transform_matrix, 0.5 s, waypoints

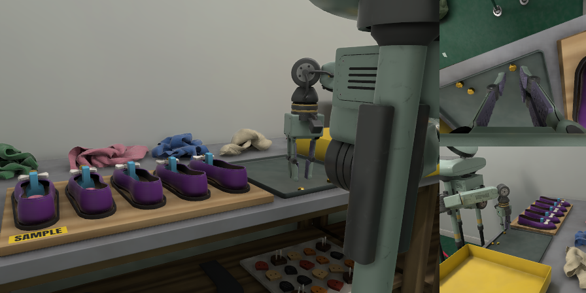R 519 -115 887, 0 0 -100, 33 94 0, 27. Base. Camera -140 474 1131, 86 -46 -21, -47 -88 1
matrix: -0.943 0.331 -0.004 0.519 0.331 0.944 -0.001 -0.115 0.003 -0.002 -1.000 0.887; gripper: 0.027
base: 0.000 0.000 0.000

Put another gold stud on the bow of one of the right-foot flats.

matrix: -0.944 0.331 -0.003 0.519 0.331 0.944 -0.002 -0.114 0.003 -0.003 -1.000 0.860
